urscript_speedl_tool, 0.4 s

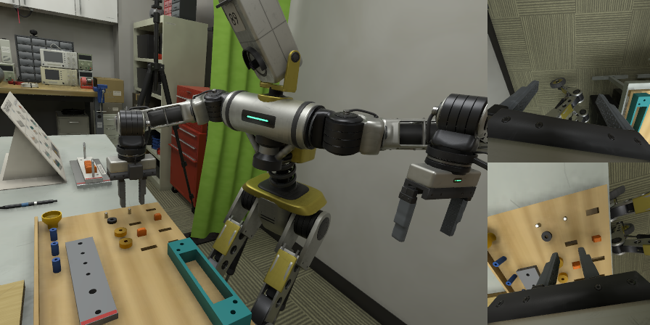R -260 355 693, 0 100 1, 83 -1 56, 37. L 354 235 453, 0 100 0, -95 0 -32, 110. Base. Camera 441, 3 30 95, 99 -11 0

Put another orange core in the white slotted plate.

speedl(in_tool([-0.133, 0.012, 0.059, 0.00, 0.00, 0.00]), a=5) # right
rq_move(170) # right
speedl(in_tool([0.000, 0.000, 0.000, 0.00, 0.00, 0.00]), a=5) # left
rq_move(0) # left
set_base([0.000, 0.000, 0.000])
